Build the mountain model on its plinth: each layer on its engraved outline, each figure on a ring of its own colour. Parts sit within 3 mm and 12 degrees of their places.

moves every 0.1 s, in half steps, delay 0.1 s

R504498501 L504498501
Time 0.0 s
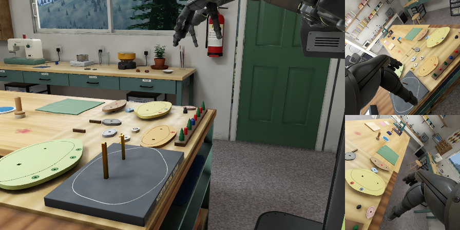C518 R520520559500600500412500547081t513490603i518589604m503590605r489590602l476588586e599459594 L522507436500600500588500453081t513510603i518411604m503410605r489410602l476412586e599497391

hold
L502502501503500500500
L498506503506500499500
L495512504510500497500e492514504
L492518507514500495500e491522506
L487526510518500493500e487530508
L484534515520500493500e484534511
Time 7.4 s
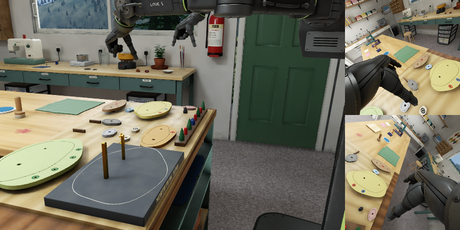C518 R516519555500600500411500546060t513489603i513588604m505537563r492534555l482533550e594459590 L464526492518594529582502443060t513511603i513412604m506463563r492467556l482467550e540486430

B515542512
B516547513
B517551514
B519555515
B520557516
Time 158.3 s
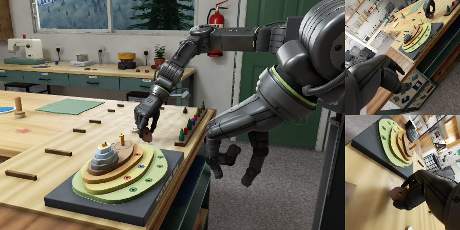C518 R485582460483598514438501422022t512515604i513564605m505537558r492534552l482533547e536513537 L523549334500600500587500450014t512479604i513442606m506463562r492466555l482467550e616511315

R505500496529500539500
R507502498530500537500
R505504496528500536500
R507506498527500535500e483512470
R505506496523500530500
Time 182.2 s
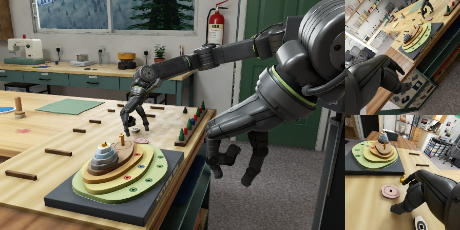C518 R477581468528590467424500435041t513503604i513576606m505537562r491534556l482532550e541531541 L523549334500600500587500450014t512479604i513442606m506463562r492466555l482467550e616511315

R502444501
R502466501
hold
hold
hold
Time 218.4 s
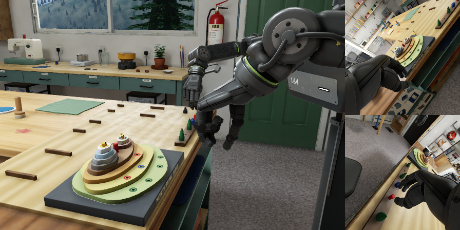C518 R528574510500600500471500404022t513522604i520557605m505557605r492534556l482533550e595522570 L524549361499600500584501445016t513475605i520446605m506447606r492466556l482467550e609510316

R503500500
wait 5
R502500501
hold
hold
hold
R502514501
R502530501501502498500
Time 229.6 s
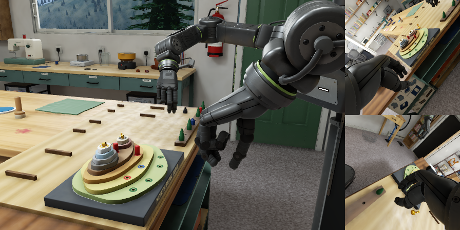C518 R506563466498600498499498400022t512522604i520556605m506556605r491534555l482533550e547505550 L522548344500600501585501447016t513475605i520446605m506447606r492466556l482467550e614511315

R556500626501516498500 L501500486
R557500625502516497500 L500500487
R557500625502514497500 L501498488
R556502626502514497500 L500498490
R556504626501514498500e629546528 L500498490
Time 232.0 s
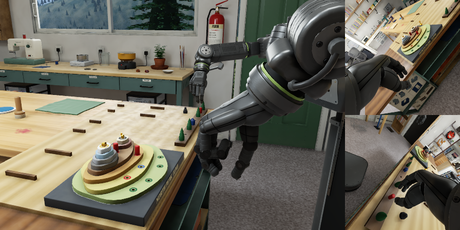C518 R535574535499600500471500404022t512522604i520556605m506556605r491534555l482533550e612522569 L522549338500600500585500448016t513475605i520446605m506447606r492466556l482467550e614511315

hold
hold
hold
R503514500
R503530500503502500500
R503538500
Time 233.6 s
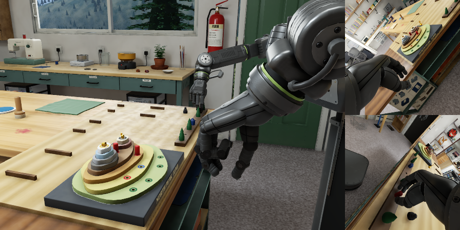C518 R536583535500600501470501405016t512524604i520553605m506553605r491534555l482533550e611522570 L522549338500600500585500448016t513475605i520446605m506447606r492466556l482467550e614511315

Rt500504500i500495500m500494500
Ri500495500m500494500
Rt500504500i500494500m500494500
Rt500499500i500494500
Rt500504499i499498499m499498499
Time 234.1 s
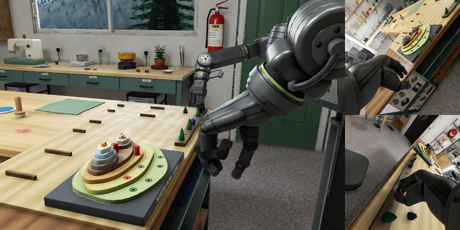C518 R536583535500600501470501405006t513528605i520547606m506546606r491534555l482533550e611522570 L522549338500600500585500448016t513475605i520446605m506447606r492466556l482467550e614511315

Rt501506498r500500498l500501498
Rm500499498l501500498
Rr500500498
Rt500504499r500500498l500500498
Ri500497499r500500498
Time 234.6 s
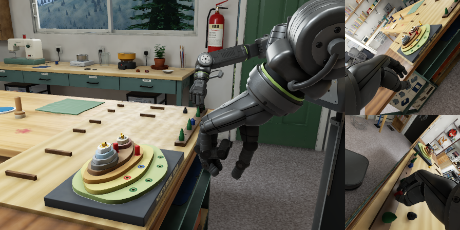C518 R536583535500600501470501405006t513529604i520548606m506546605r491534553l482533548e611522570 L522549338500600500585500448016t513475605i520446605m506447606r492466556l482467550e614511315

hold
hold
R503488500
R503472500e504506498
R503454500
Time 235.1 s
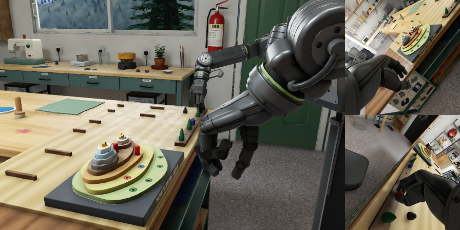C518 R536582535500600501470501405006t513528604i520547605m506546605r491534552l482533547e611522570 L522549338500600500585500448016t513475605i520446605m506447606r492466556l482467550e614511315

R502444501
R501442498
R498444493
R490454470e479480504
R479464442e464476508
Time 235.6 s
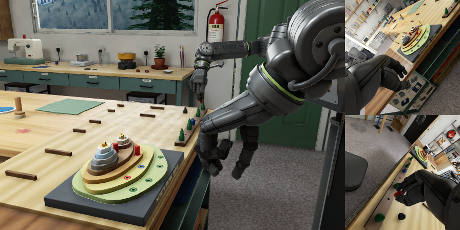C518 R535570534500600501470501405006t513528604i520547605m506546605r491534552l482533547e612522569 L522549338500600500585500448016t513475605i520446605m506447606r492466556l482467550e614511315

R468474412
R461482389
R456488378
R455492372
R455494372
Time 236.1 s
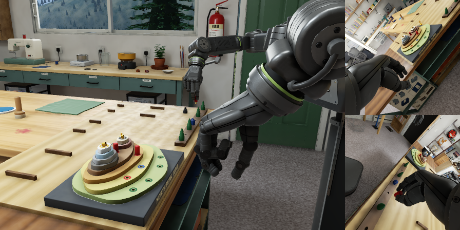C518 R527566513500600501470501405006t513528604i520547605m506546605r491534552l482533547e599517571 L522549338500600500585500448016t513475605i520446605m506447606r492466556l482467550e614511315

R455496372
R455498372
R454498371
R454498371e369482442
R454498371e373478433
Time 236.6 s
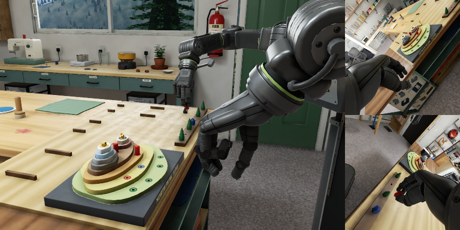C518 R517565486501600501470501405006t513528604i520547605m506546605r491534552l482533547e572513566 L522549338500600500586500448016t513475605i520446605m506447606r492466556l482467550e614511315

R454500371e375480420
R454500371e384478411
R454500371e391486402
R453498373e402486394
R454498374
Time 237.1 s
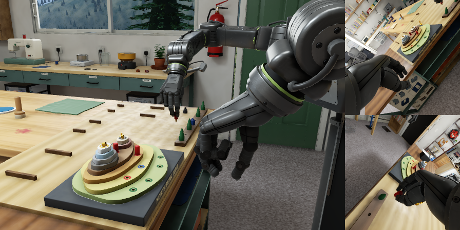C518 R507566458501600501470501405006t513528604i520547605m506546605r491534552l482533547e545509549 L522549338500600500586500448016t513475605i520446605m506447606r492466556l482467550e614511315

R454498374m499499500 L502498501
R453498373
R453498373
R453500373e449502370
R453500373
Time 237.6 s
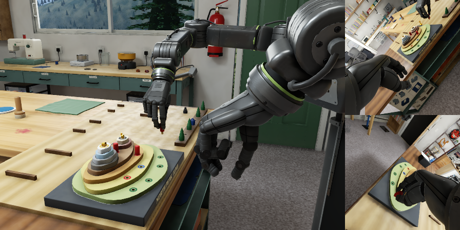C518 R496565431501600501470501404006t512529604i520547605m505546606r491534552l482533547e529508524 L522549338500600500586500448016t513475605i520446605m506447606r492466556l482467550e614511315

R453502375
R453502375
R455504379
R458508386
R461510401
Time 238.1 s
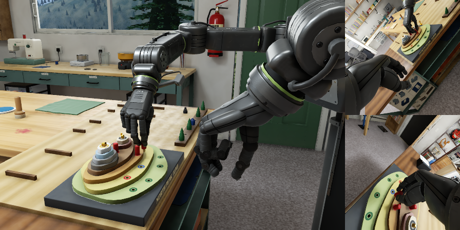C518 R486566403501600501470502404006t512529604i520547605m505546606r491534552l482533547e522511496 L522549338500600500586500448016t513475605i520446605m506447606r492466556l482467550e614511315

R468514419
R476518442
R485520464
R492514481
hold
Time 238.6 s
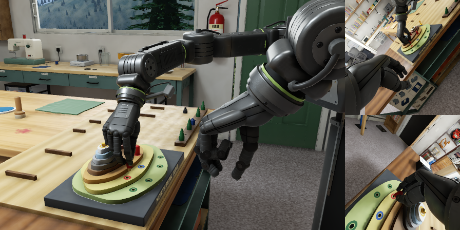C518 R481570388501600501470501405006t512529604i520547605m505546606r491534552l482533547e525517474 L522549338500600500586500448016t513475605i520446605m506447606r492466556l482467550e614510315

hold
hold
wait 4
R502498504
R502498507
hold
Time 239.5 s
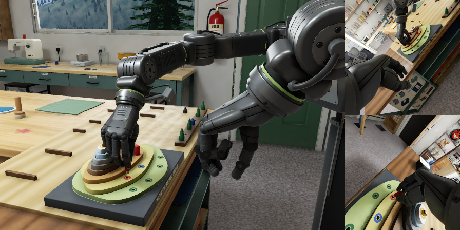C518 R480571388500600501470501405006t512529604i520547605m505546606r491534552l482533547e526518472 L522549338500600500585500448016t513475605i520446605m506447606r492466556l482467550e614511315

hold
hold
hold
R502500504498500503500e499494502
R502502504497500508500
R501506506497500508500
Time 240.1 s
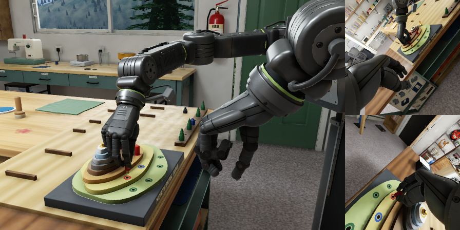C518 R480571388499600500470500405006t512529604i520547605m505546606r491534552l482533547e525517473 L522549338500600500585500448016t513475605i520446605m506447606r492466556l482467550e614511315

R502508504498500506500t499504499i499497499m500498499
R502510504498500503500
R503512502
R503512502
R503510502
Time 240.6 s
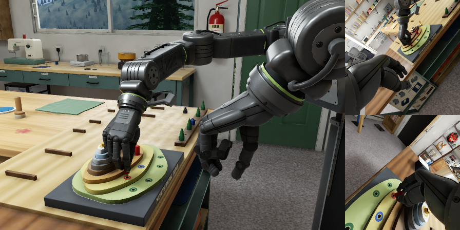C518 R480573388496600499470497405005t511529604i520547605m505546606r491534552l482533547e525517475 L522549338500600500585500448016t513475605i520446605m506447606r492466556l482467550e614511315

R503506502
hold
hold
hold
R502502504t501504499
R502506504t501503499i499498499
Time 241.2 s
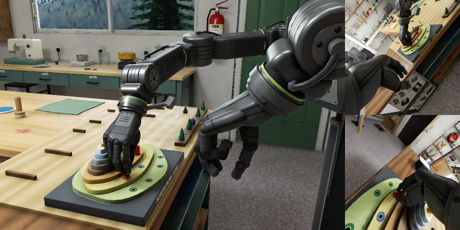C518 R480574388496600499470497405005t511529604i520547605m505546606r491534552l482533547e525518475 L522549338500600500585500448016t513475605i520446605m506447606r492466556l482467550e614511315

R502506504t500501500i500499500m500499500
R503504502t500499500i500501500m500501500
Rt500499500i500501500m500502500
Rt500498500i500502500m500503500
Rt500497500i500503500m500503500
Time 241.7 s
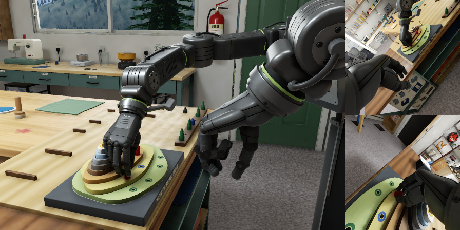C518 R480576388496600498470497405008t512527604i520548605m505548606r491534552l482533547e525519475 L522549338500600500585500448016t513475605i520446605m506447606r492466556l482467550e614511315

R500494503t500497500i500503500m500503500
R500478503t500499500i500504500m500504500r500500501l500500501
R502462504t501500500m500504500r500500502
R506456512t501495500i500508500m500508500
R511460526t501494500i500508500m500508500r500500502l501500501
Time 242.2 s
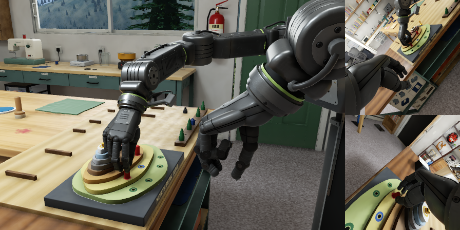C518 R480572388496600498470497405015t512525604i520553605m505553606r491534553l481533547e525518475 L522549338500600500585500448016t513475605i520446605m506447606r492466556l482467550e614511315

R524470555r500500502l501500501
R536478586t500497500l501500501e486466599 Le497500500
R545484613501500498500l500500501
R552488628501500496500l500500501
R557494635l500500501
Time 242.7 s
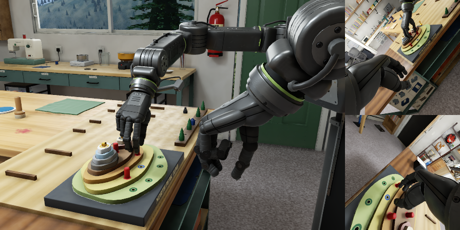C518 R486567403495600499470497405029t512519604i520560605m505560606r492534555l482533549e522511492 L522549338500600500585500448016t513475605i520446605m506447606r492466556l482467550e614511315

R557496635e523486637
R557498635e534484632
R557498635
R559500636502498494500
R556500636
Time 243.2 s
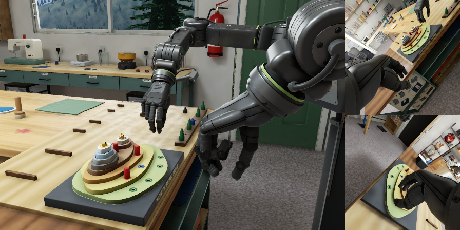C518 R497566432496600498470497405029t512519604i520560605m505560606r492534555l482533550e528507521 L522549338500600500585500448016t513475605i520446605m506447606r492466556l482467550e614511315

R556502636
R556502636502500497500
R557502635502500497500e594508608
R557502635
R555504633
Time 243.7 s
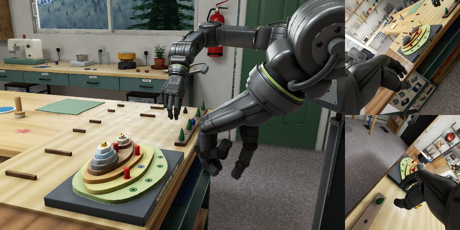C518 R509566461498600499470498405029t512519604i520560605m505560606r492534555l482533550e544509548 L522549338500600500585500448016t513475605i520446605m506447606r492466556l482467550e614511315

R555508633
R553514629502500497500
R551520623
R544528605501498496500
R536534586
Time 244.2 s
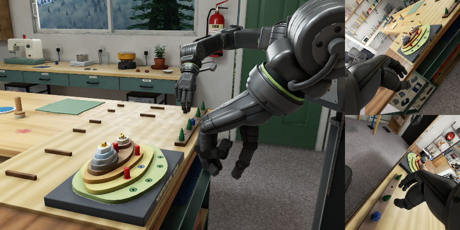C518 R520569488498600499470499405029t512519604i520560605m505560606r492534555l482533550e571513566 L522549338500600500585500448016t513475605i520446605m506447606r492466556l482467550e614510315

R525536561502500497500
R515534536
R508524519
hold
hold
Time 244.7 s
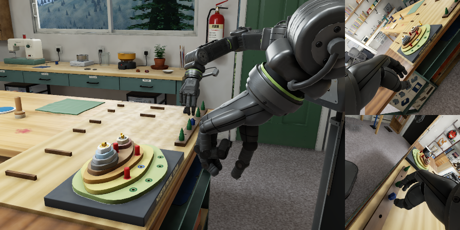C518 R524575498500600500470500405029t512519604i520560605m505560606r492534555l482533550e582515569 L522549338500600500586500448016t513475605i520446605m506447606r492466556l482467550e614510315

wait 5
R501498498
R501500496
hold
R501500498
hold
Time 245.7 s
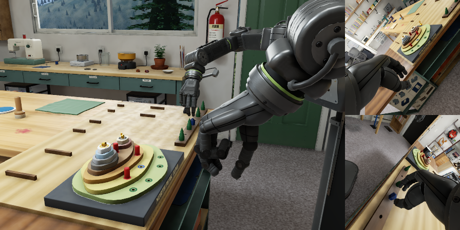C518 R524576498500600500470500405029t512519604i520560605m505560606r492534555l482533550e582515569 L522549338500600500586500448016t513475605i520446605m506447606r492466556l482467550e614510315

hold
R503514500500498500500
R502530497
R501538498
R503536500
R502530501
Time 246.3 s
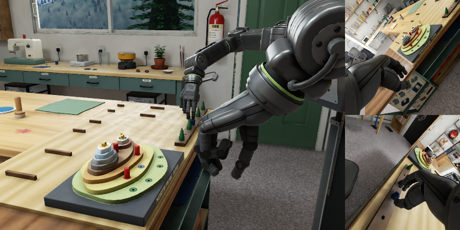C518 R524580497500600500471500404029t512519604i520560605m505560606r492534555l482533550e580515569 L522549338500600500586500448016t513475605i520446605m506447606r492466556l482467550e614510315

R502524501
R502516501
hold
hold
Rt500503500i500497500m500496500
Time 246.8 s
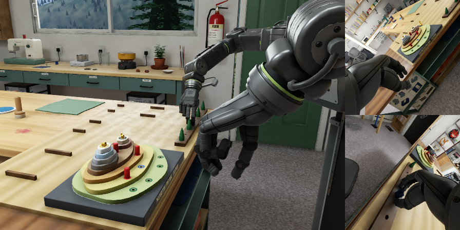C518 R524585497500600500471500404029t512519604i520560605m505560606r492534555l482533550e579515568 L522549338500600500585500448016t513475605i520446605m506447606r492466556l482467550e614510315

Rt500505500i500495500m500494500
Ri500495500
Rt500504500i500494500m500494500
Rt500504500i500494500m500494500
Ri500494500m500494500
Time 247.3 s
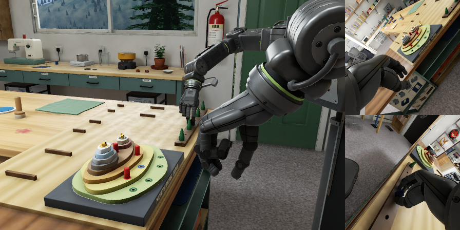C518 R524585497500600500471500404017t513524604i520554606m505553606r492534555l482533550e579515568 L522549338500600500586500448016t513475605i520446605m506447606r492466556l482467550e614510315

Rt500504500i500494500m500494500
Rt500499500i500499500m500494500
Rt501504499i499497499m500498499
Rt501506498r500500498l500500499
Rt501508498i499495498m500499498l500500498
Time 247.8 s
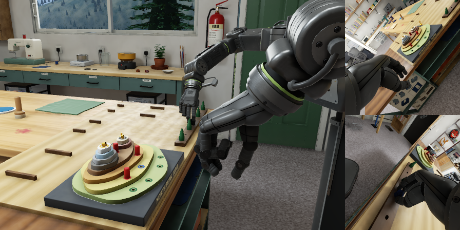C518 R524585497500600500471500404012t513524605i520550606m505547606r492534555l482533550e579515568 L522549338500600500585500448016t513475605i520446605m506447606r492466556l482467550e614510315

Ri499496499r500500498
Rt500506499m500498499r500500498l501500498
Rr500500498l501501498
Rt501505499i499495499
hold
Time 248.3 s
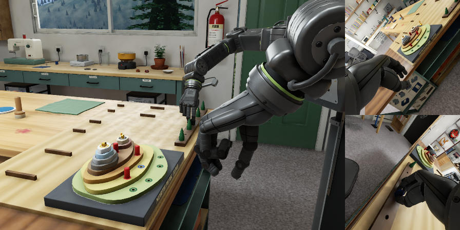C518 R524585497500600500471500404011t512526604i520550606m505548605r492534552l482534547e579515568 L522549338500600500585500448016t513475605i520446605m506447606r492466556l482467550e614510315

hold
R503486500
R503472500
R503452500
R502440501e520502503
R500438497e515502504
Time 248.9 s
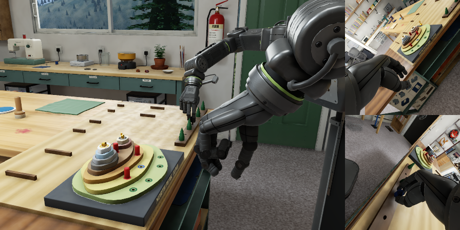C518 R524581497500600500471500404011t512526604i520550606m505547605r492534551l482534546e580515569 L522549338500600500585500448016t513475605i520446605m506447606r492466556l482467550e614510315

R497444490
R487454463
R476466432
R461476401
R456484382
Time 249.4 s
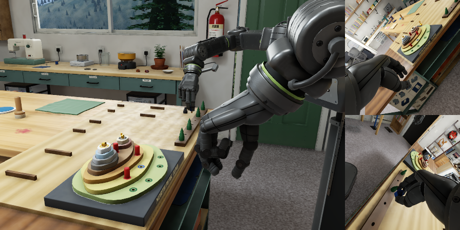C518 R522569492500600500471500404011t512526604i520550606m505547605r492534551l482534546e577514568 L522548338500600500586500448016t513475605i520446605m506447606r492466556l482467550e614511315

R453488373m500499500e370474431
R452492367e372474420
R452494367e378476407
R452498367e388484396
R452498367e400486393
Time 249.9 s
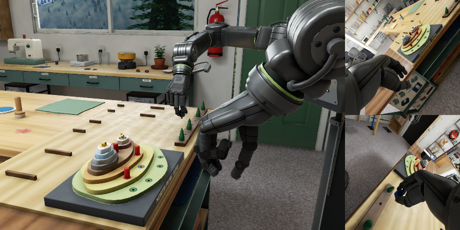C518 R511567466501600501471501404011t512526604i520550606m505548606r492534551l482534546e550509553 L522549338500600500586500448016t513475605i520446605m506447606r492466556l482467550e614511315

R452500367e410490386
R452498367e421492379
R452500367e431496374
R451500369
R451502369
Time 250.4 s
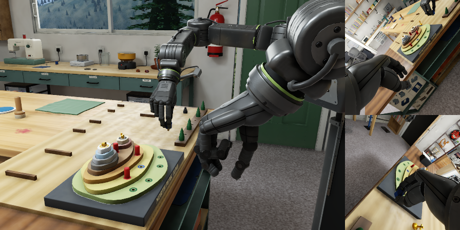C518 R501567437501600501471501404011t512526604i520550606m505548606r492534551l482534546e530507528 L522549338500600500586500448016t513475605i520446605m506447606r492466556l482467550e614511315

R453506373
R453508378
R459512395
R466514412
R477518438e497520423
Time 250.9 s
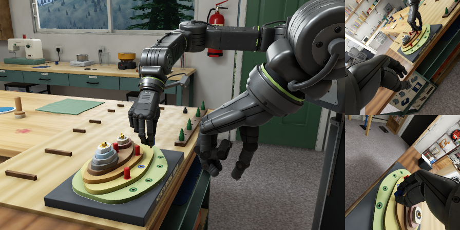C518 R490568410501600501471501404011t512526604i520550606m505548606r492534551l482534546e523511500 L522549338500600500586500448016t513475605i520446605m506447606r492466556l482467550e614511315

R485520459
R491516478
hold
hold
hold
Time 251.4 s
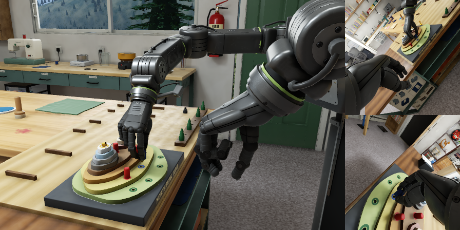C518 R486572400501600501471501404011t512526604i520550606m505548606r492534551l482534546e523514489 L522549338500600500586500448016t513475605i520446605m506447606r492466556l482467550e614511315

R503498502499500502500
hold
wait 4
R502498504
R501498506
hold
